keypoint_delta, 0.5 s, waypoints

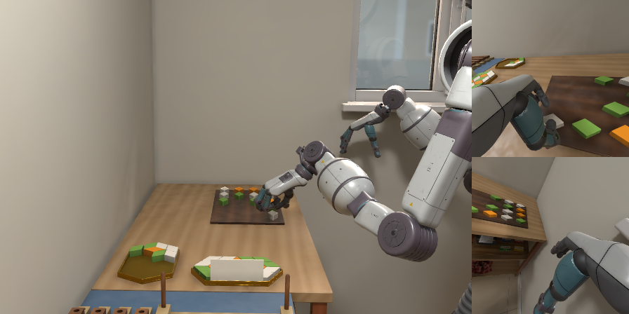R 502 380 2020, 0 100 1, -83 0 56, 119, tips 21 -14 152, 30 130 154, 6 130 155. L 126 526 1682, -18 92 34, 88 -1 48, 19, tips 25 -31 133, 26 -86 135, 9 -55 92. Base. Camera 1384, 0 20 98, 100 -1 0

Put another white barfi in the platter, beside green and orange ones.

R500500499t500500500 L506504507496500497504500500t500500500i500500500m500500500
